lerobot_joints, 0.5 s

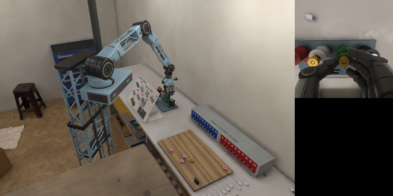R joints -80 71 -17 84 33 31 92, 327 680 109, -1 0 -100, 67 -74 -1, 24, tips 0 -24 176, 30 17 177, 0 23 179, -30 17 176. Torso joints 797. Base. Camera 758 -1016 1156, -30 79 -53, 94 34 -2
{"j1.pos": -79.8, "j2.pos": 70.6, "j3.pos": -17.1, "j4.pos": 83.5, "j5.pos": 33.5, "j6.pos": 31.4, "j7.pos": 92.2, "grip.pos": 16, "thumb_x.pos": 0.0, "thumb_y.pos": -24.2, "thumb_z.pos": 175.6, "index_x.pos": 30.3, "index_y.pos": 17.1, "index_z.pos": 176.8, "middle_x.pos": 0.0, "middle_y.pos": 23.2, "middle_z.pos": 179.0, "ring_x.pos": -30.3, "ring_y.pos": 17.2, "ring_z.pos": 176.3, "t1.pos": 796.7, "forward.pos": 0.0, "left.pos": 0.0, "turn_left.pos": 0.0}

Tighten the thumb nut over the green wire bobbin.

{"j1.pos": -86.7, "j2.pos": 73.6, "j3.pos": -28.0, "j4.pos": 83.1, "j5.pos": 49.3, "j6.pos": 36.8, "j7.pos": 138.2, "grip.pos": 6, "thumb_x.pos": 0.0, "thumb_y.pos": -16.3, "thumb_z.pos": 172.4, "index_x.pos": 30.3, "index_y.pos": 17.0, "index_z.pos": 176.8, "middle_x.pos": 0.0, "middle_y.pos": 14.4, "middle_z.pos": 176.6, "ring_x.pos": -30.3, "ring_y.pos": 16.9, "ring_z.pos": 176.2, "t1.pos": 796.6, "forward.pos": 0.1, "left.pos": 0.0, "turn_left.pos": 0.0}
